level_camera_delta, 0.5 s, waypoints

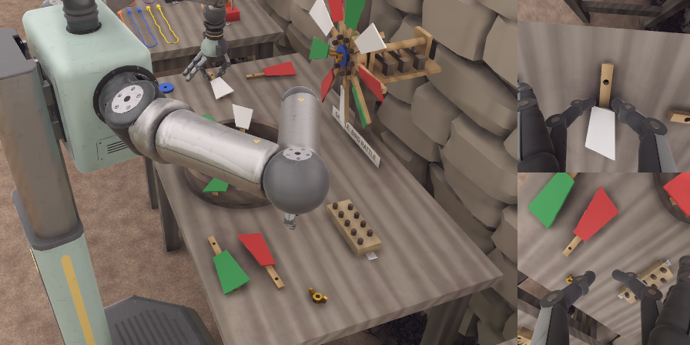R 87 906 949, 2 100 7, 28 -7 96, 24, tips 0 -22 145, 23 102 129, 0 20 147, -23 101 131. L -152 1022 1792, -5 100 -2, 93 5 36, 23, tips 0 21 145, 23 -101 131, 0 -19 146, -23 -102 129. Base. Camera 1049, 0 63 77, 100 -1 0

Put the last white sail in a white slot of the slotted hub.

R500500500500500500501t500500500i500500500m500500499r500502498 L500511502500500500477t500491499i500499498m500510499r500500500 B500500500
